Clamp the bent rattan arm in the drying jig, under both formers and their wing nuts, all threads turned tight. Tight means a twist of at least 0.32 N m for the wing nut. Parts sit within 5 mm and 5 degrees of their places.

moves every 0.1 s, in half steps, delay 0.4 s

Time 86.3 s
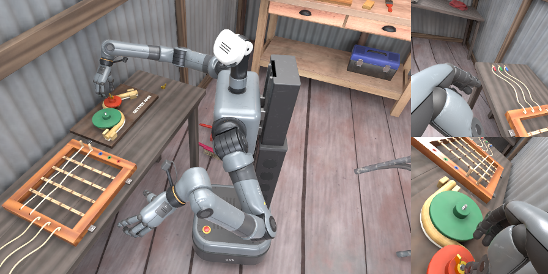C546 R382739558500600500457500410036t517521623i526573624m506573624r487540566e476703582 L454702368434563542544487589096t517513622i529394623m506393625r482393621e553738373

R502500503500526500500
R502500503500532500500
R504502502500534500500
R502502503500534500500
R502502503501534502500e526496525
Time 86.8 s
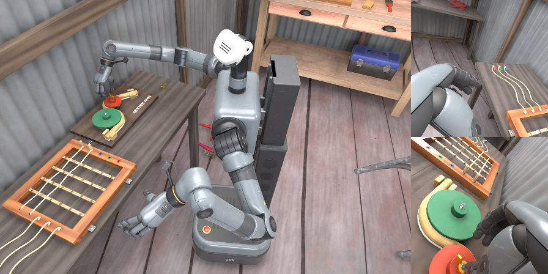C546 R382739558500600500450500414036t517521623i526573624m506573624r487540566e478704584 L454702368434563542544487589096t517513622i529394623m506393625r482393621e553738373

R502502503501534502500
R502502503500534500500
R502502503500534500500
R502502503500534500500
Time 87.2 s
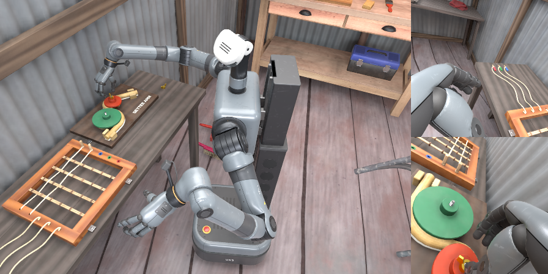C546 R382739558500600500429500429036t517521623i526573624m506573624r487540566e483706589 L454702368434563542544487589096t517513622i529394623m506393625r482393621e553738373

R504502505500534500500
R504502505502534499500
R502500503500536500500
R502502503500536500500
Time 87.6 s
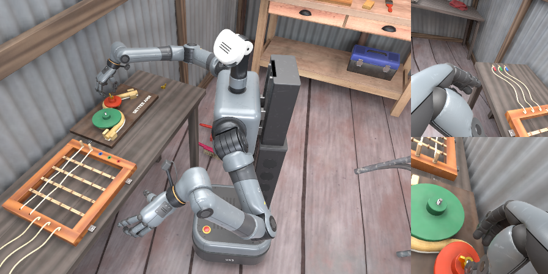C546 R383739559500600500414500450036t517521623i526573624m506573624r487540566e488705593 L454702368434563542544487589096t517513622i529394623m506393625r482393621e553738373

R502506503500532500500
R501518502500520500500
R501528502500508500500
R502530499
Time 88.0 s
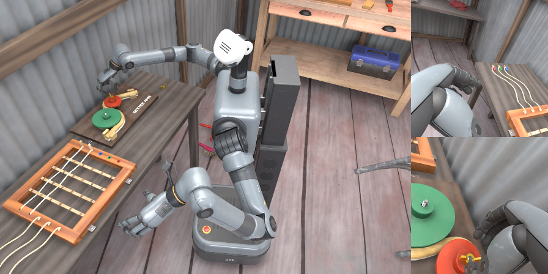C546 R383740560500600500403500474036t517521623i526573624m506573624r487540566e491705595 L454702368434563542544487589096t517513622i529394623m506393625r482393621e553738373

R502524499
R500512500
R500504500
hold
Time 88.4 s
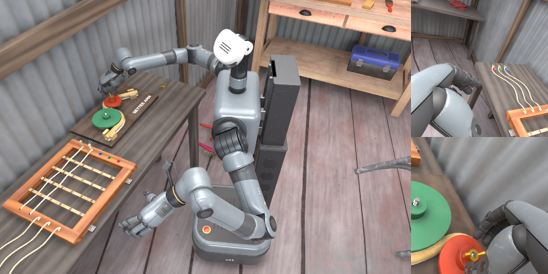C546 R383743560500600500401500486036t517521623i526573624m506573624r487540566e492707595 L454702368434563542544487589096t517513622i529394623m506393625r482393621e553738373

hold
Rt500503500i500498500m500498500
Rt500505500i500496500m500496500
Rm500496500
Rt500504500i500496500m500496500
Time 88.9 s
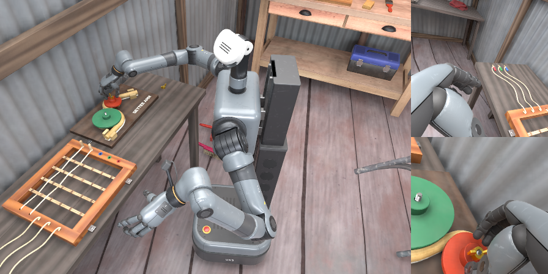C546 R384747560500600500401500486035t517521623i526573624m506573624r487540566e492709595 L454702368434563542544487589096t517513622i529394623m506393625r482393621e553738373

Rt500503500i500496500m500496500
Rt500503500i500496500m500496500
Rt500503500i500496500m500496500
Rt500503500i500496500m500496500
Rt500503500i500496500m500496500
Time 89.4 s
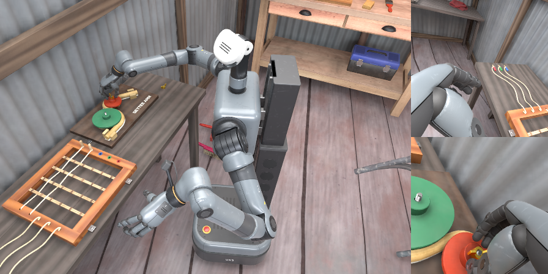C546 R384747560500600500401500486026t517526623i525569624m506568624r487540566e492709595 L454702368434563542544487589096t517513622i529394623m506393625r482393621e553738373

Rt500504500i500496500m500496500
Rt500504500i500496500m500501500
Rt500504500i500496500m500501500
Rt500502500i500496500
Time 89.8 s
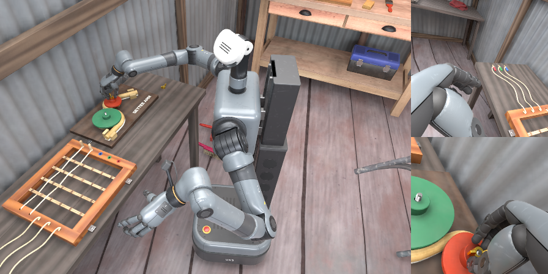C546 R384747560500600500401500486018t517529623i525564624m506564624r487540566e492709595 L454702368434563542544487589096t517513622i529394623m506393625r482393621e553738373

Rt500499500i500496500
Ri500495500
Ri500495500
Rt501507499i500497499m500497499
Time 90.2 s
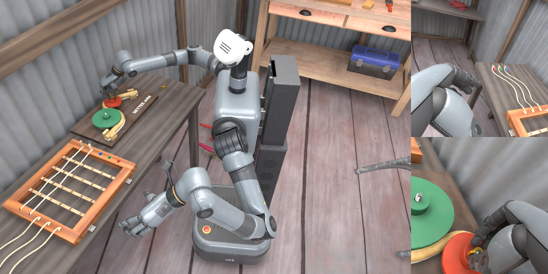C546 R384747560500600500401500486012t517533624i525559624m506564625r487540566e492709595 L454702368434563542544487589096t517513622i529394623m506393625r482393621e553738373

Rt502518495i499493497m500492497r500500498
Rt502520493i499492496m500491496r500500497
Rt502520493i499491496m500490496
Rt503523491i499489495m500488495r500500497
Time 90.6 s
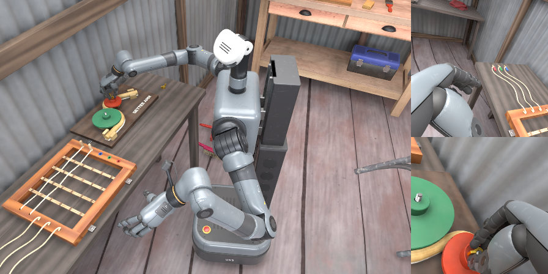C546 R384747560500600500401500486012t517531624i524556625m506564625r487540566e492709595 L454702368434563542544487589096t517513622i529394623m506393625r482393621e553738373

Rt504526488i499488494m500487494r500500497
Rt505530486i499487494m500485493
Rt506533483i499486493m500483492r500500497
Rt507536480i499486493m500481490
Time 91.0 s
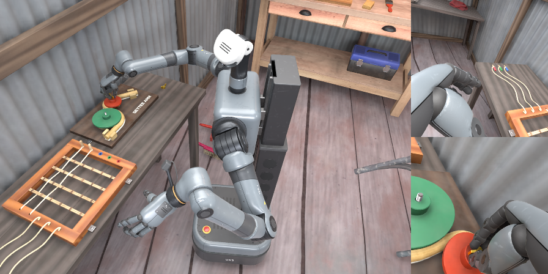C546 R384747560500600500401500486006t516535623i524554624m506562624r487540564e492709595 L454702368434563542544487589096t517513622i529394623m506393625r482393621e553738373

Rr500501497
R497500502502504499500
R497500502502514499500r500501498
R497500502500524500500
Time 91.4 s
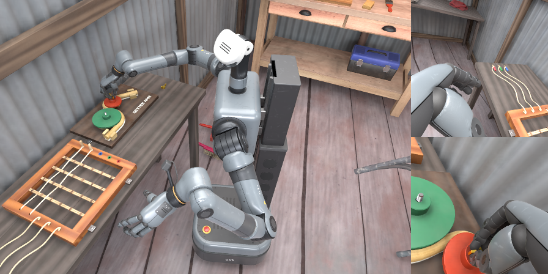C546 R384747560500600500401500486004t516536623i524551622m506562624r487540560e492709595 L454702368434563542544487589096t517513622i529394623m506393625r482393621e553738373

R497500502500530500500
R496500501500532500500i499494497m500480490r500501499
R496500501502532499500
R496498501502532499500
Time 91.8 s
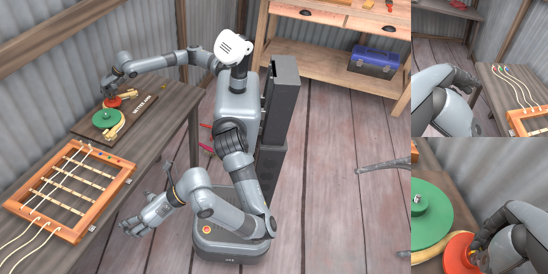C546 R384747560500600500400500492001t515537622i524548621m506562624r487541558e492709595 L454702368434563542544487589096t517513622i529394623m506393625r482393621e553738373

R496498501500532500500m500479489r500501500e488500491
R496498501500530500500
R497498500500520500500
Rt511535480i500495498m500478488
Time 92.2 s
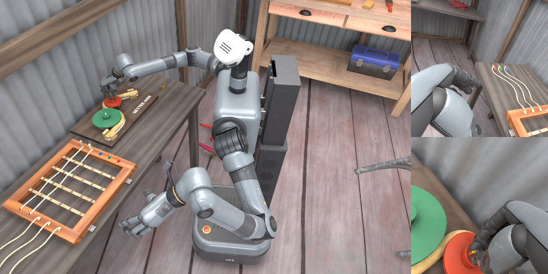C546 R384747560500600500401500514001t514537622i524547621m506563624r487542557e491710594 L454702368434563542544487589096t517513622i529394623m506393625r482393621e553738373

hold
hold
R497500502500514500500
R496498501500528500500
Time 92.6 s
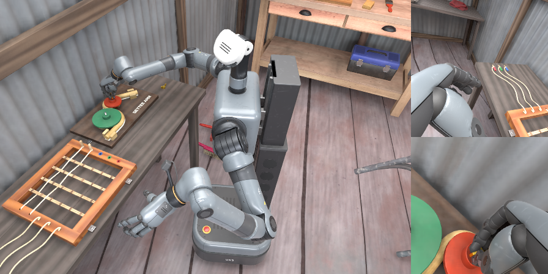C546 R383747559500600500404500529001t512537622i524547621m506564624r486543557e489711592 L454702368434563542544487589096t517513622i529394623m506393625r482393621e553738373

R496498501502534499500t513536480i500496498
R497498502502534499500
R497498502500534500500
R497498502500532500500
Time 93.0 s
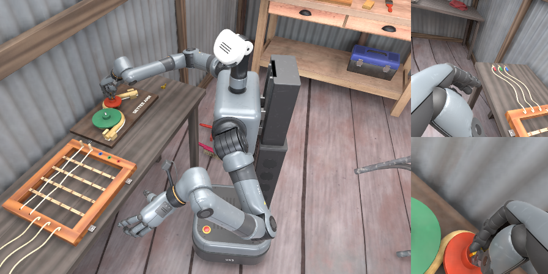C546 R383747559500600500406500535002t513537622i524547621m506563624r486543557e488711592 L454702368434563542544487589096t517513622i529394623m506393625r482393621e553738373

R495498504500534500500
R495498504503532500500
R497498502503522500500t515537479i500497499m500476487
R498498504500512500500
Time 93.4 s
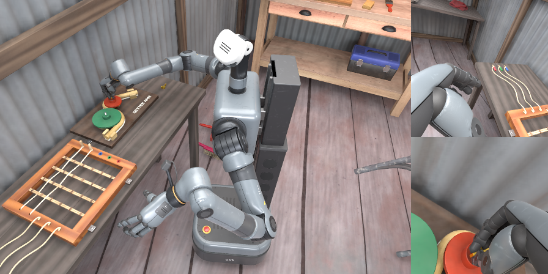C546 R383747559500600500416500555002t512537622i524547621m506564624r486543557e485712588 L454702368434563542544487589096t517513622i529394623m506393625r482393621e553738373

Rt517537479i500499500
hold
Rt514529487m500481491
Rt505510497i500499500m500493498
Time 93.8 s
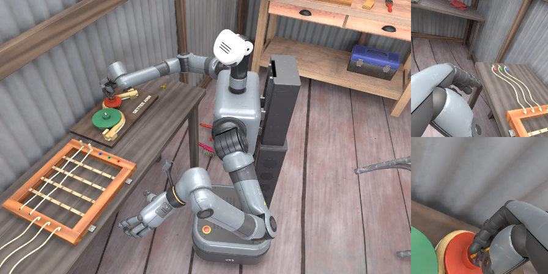C546 R382747559500600500426500567002t511537622i523546621m506564624r486543557e482713585 L454702368434563542544487589096t517513622i529394623m506393625r482393621e553738373

Rt500499500i500500499m500501500
Ri500501500
Rt501499499i500503500m500502500
Ri500504501m500503500
Rt502495500i501509502m500506500r500499501
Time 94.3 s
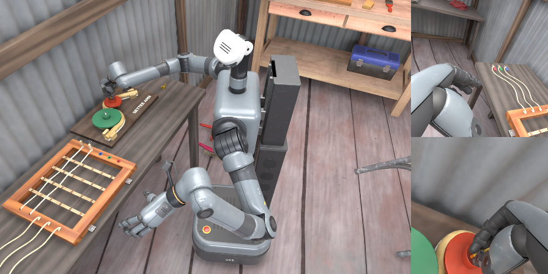C546 R382747559500600500426500568003t511536622i523546621m506564624r486543557e481713585 L454702368434563542544487589096t517513622i529394623m506393625r482393621e553738373

Rt505490501i502517503m500511500r500499505
Rt507489502i502521503m500511500r500497507
Rt505493501m500505500r500498507
Rt502499501i501507501m500498500r500499505
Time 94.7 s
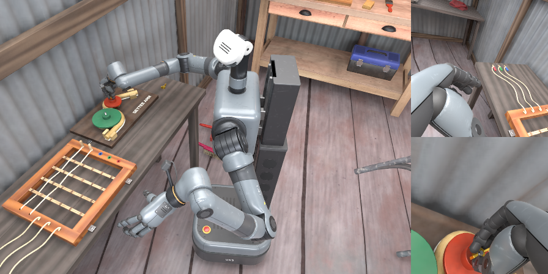C546 R382747560500600500427500569008t510533622i524548621m506567624r486543557e481713584 L454702368434563542544487589096t517513622i529394623m506393625r482393621e553738373

Rm500495500r500500503
R500498500m500494500r500500502
Rt500501500m500495500
hold
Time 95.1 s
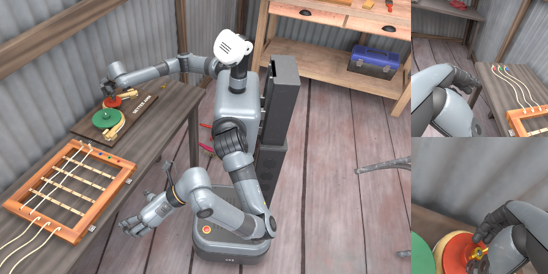C546 R382746560500600500428500569034t516523623i525568624m506578625r487540563e481713584 L454702368434563542544487589096t517513622i529394623m506393625r482393621e553738373

hold
R500486500t500502500i500499500m500498500
R504472502t501505499i500498500
R519456516500498500500t501510498i500496499m500496499r500500498e514478522
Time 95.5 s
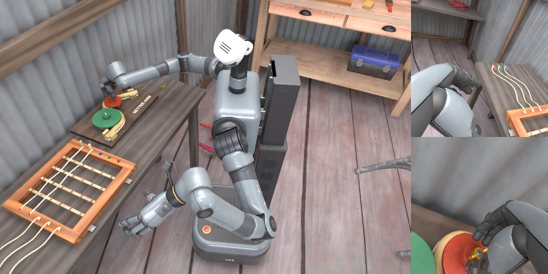C546 R382746560500600500428500569030t516524624i526570625m506571625r487540566e481713584 L454702368434563542544487589096t517513622i529394623m506393625r482393621e553738373

R541450532r500500497
R565464551500496500500t500497500i500501500m500499500r500500501
R581488565i500502501r500500502
R587500570499496498500
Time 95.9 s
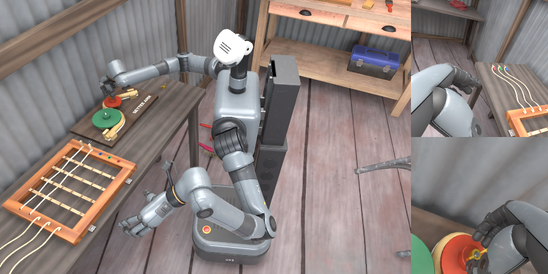C546 R382743560500600500428500569027t517525624i526569625m506569625r487540566e481712585 L454702368434563542544487589096t517513622i529394623m506393625r482393621e553738373

R582502566499494498500e596472558
R553500541e561474535
hold
hold
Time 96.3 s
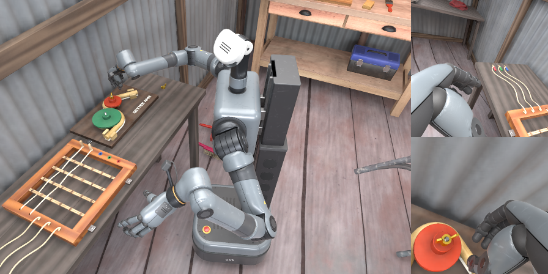C546 R395736570499600500426499567023t517528623i525568624m506567624r487540566e493708596 L454702368434563542544487589096t517513622i529394623m506393625r482393621e553738374

hold
hold
hold
Re498510497
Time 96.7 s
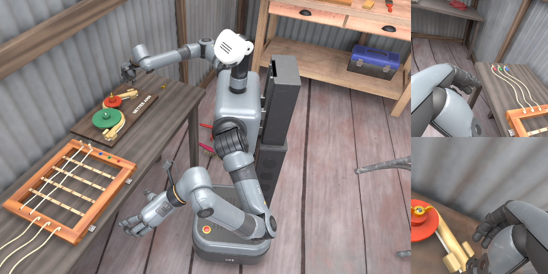C546 R407736579500600500424500565026t517525623i525568625m506568625r487540567e507704604 L455702368434563542544487589096t517513622i529394623m506393625r482393621e553738373

Re496534491
Re495550486
Re491556482
Re491548482
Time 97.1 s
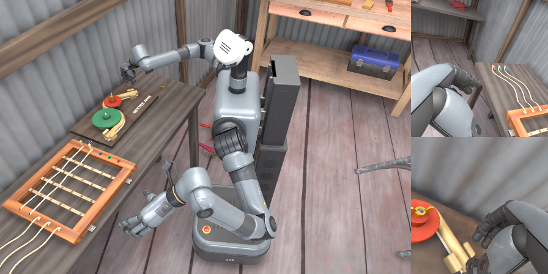C546 R406736578500600500424500565026t517525623i525568625m506568625r487540567e506704603 L454702368434563542544487589096t517513622i529394623m506393625r482393621e553738373

hold
R500498500
hold
hold
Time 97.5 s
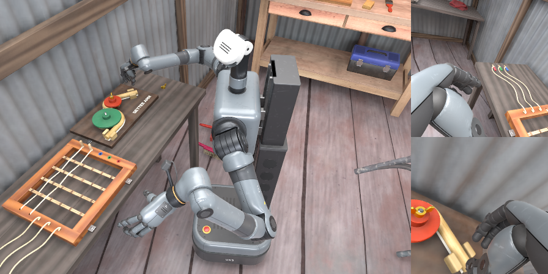C546 R407737578500600500424500565026t517525623i525568625m506568625r487540567e505713601 L454702368434563542544487589096t517513622i529394623m506393625r482393621e553738373

hold
R537500530500498500500
R574500559500496500500
R591500572500494500500
R590498570500494500500e612482526
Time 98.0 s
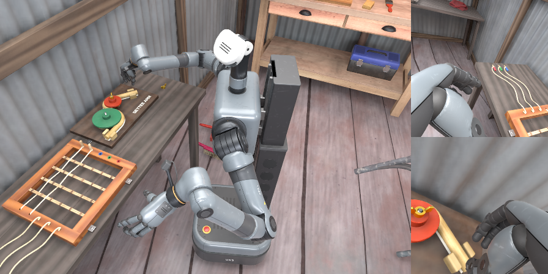C546 R407736579500600500424500565026t517525623i525568625m506568625r487540567e505716600 L454702368434563542544487589096t517513622i529394623m506393625r482393621e553738373

R587498567e610494513
R583504565500496497500e606510501
R581518565500494497500
R574534559
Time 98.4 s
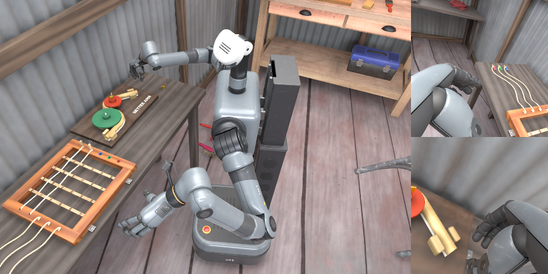C546 R419737588500600500423500563026t517525623i525568625m506568625r487540567e521713605 L454702368434563542544487589096t517513622i529394623m506393625r482393621e553738373

R550556540
R524572519500500500500
R506564505
R501542502
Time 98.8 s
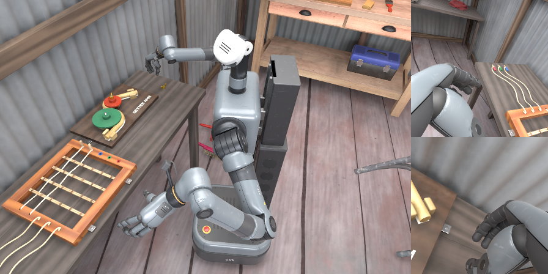C546 R438738602500600500420500560026t517525623i525568625m506568625r487540567e544715606 L454702368434563542544487589096t517513622i529394623m506393625r482393621e553738373

R500520500
hold
hold
hold
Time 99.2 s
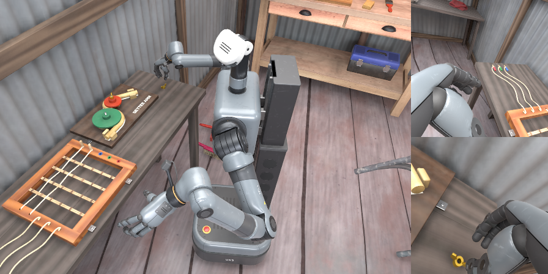C546 R445751608500600500420500559026t517525623i525568625m506568625r487540567e554722601 L454702368434563542544487589096t517513622i529394623m506393625r482393621e553738373

R500510500
R498524501
R500538503500498500500
R498546501
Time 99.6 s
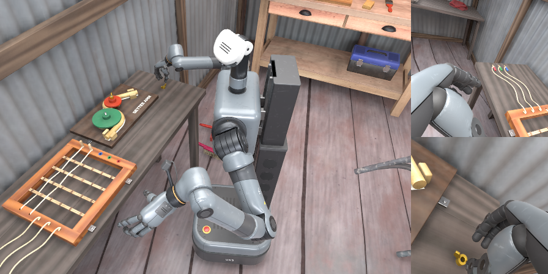C546 R445753608500600500420500559026t517525623i525568625m506568625r487540567e554723601 L454702368434563542544487589096t517513622i529394623m506393625r482393621e553738373

R498542501e505504496
R500534500
R502526499
R500518500
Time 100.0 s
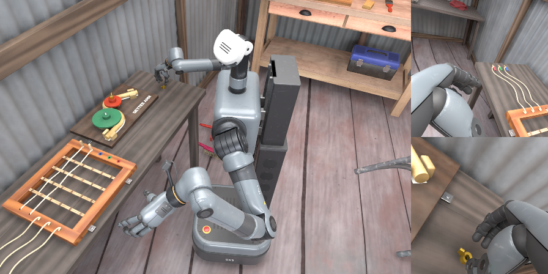C546 R445758608500600500419500559026t517525623i525568625m506568625r487540567e555724600 L454702368434563542544487589096t517513622i529394623m506393625r482393621e553738373

R500508500
hold
hold
Rt500502501i500497500m500497500
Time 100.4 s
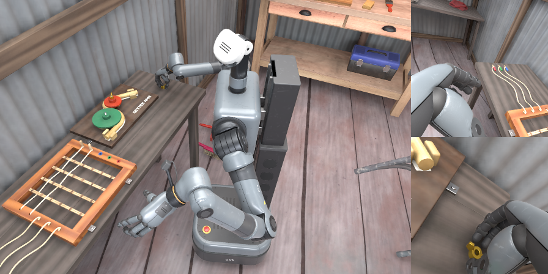C546 R445766608500600500419500559026t517525623i525568625m506568625r487540567e556725599 L454702368434563542544487589096t517513622i529394623m506393625r482393621e553738374

R500502500t500504501i500495500m500495500
Rm500495500
Rt500506500i499494500m500495500
Rt500507499i500495500m500495500
Rt500507499i500495500m500495500
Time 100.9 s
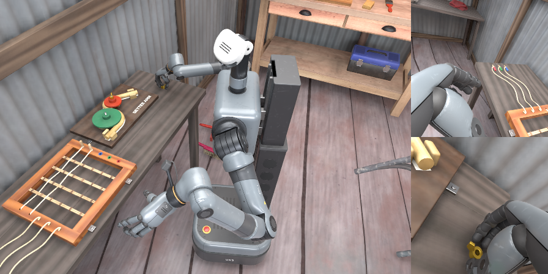C546 R444766608499600500419499559024t517526624i525567625m506567625r487540567e556725599 L454702368434563542544487589096t517513622i529394623m506393625r482393621e553738374

Rt500507500i499494500m500495500
Rt500501500i500499500m500499500
Rt501506498i500498498m500498498r500500499
Rt501510497i500496498m500496498r500500497
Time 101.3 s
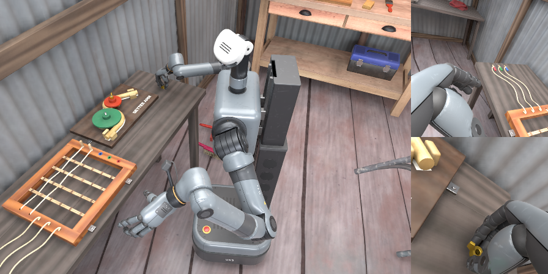C546 R445766608500600500419500559014t517530624i525560625m506560625r487540567e556725599 L454702368434563542544487589096t517513622i529394623m506393625r482393621e553738374

Rt501512496i500495498m500495497
R500500500r500500497
R500490500i500494499m500494498r500500497
R500476500t501509498i500495499m500495498r500500497
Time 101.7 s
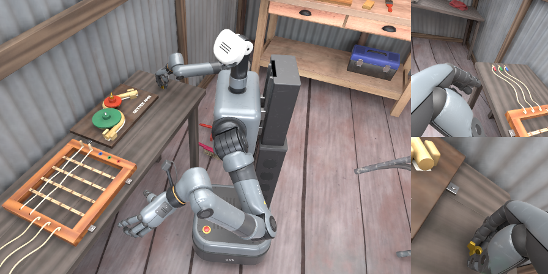C546 R444766608500600500419500559012t517531624i525559625m506559625r487540566e555725599 L454702368434563542544487589096t517513622i529394623m506393625r482393621e553738374

R500450500t501507499i500496499r500500497
R500428500t500507498m500495498r500500497
R499418498
R498414497r500501498
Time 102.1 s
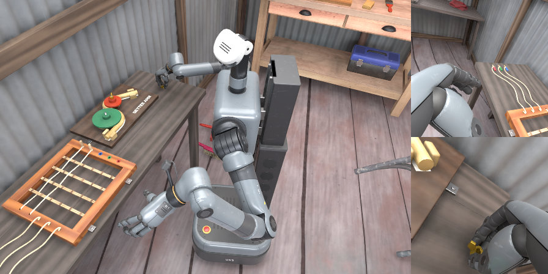C546 R444765608500600500419500559010t517533623i525559625m506559625r487540562e556725599 L454702368434563542544487589096t517513622i529394623m506393625r482393621e553738373

R486418481
R471428464e452462523
R453456440t501508498r500501499
R441482421
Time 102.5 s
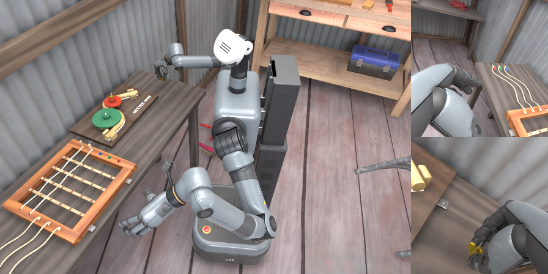C546 R444752608500600500419500559010t516532624i525558625m506559625r487540559e554722601 L454702368434563542544487589096t517513622i529394623m506393625r482393621e553738373

R437496415
R435500416500498500500t502510498i500496499r500501499
R435500416t502511497i500495498m500494498
R434500415
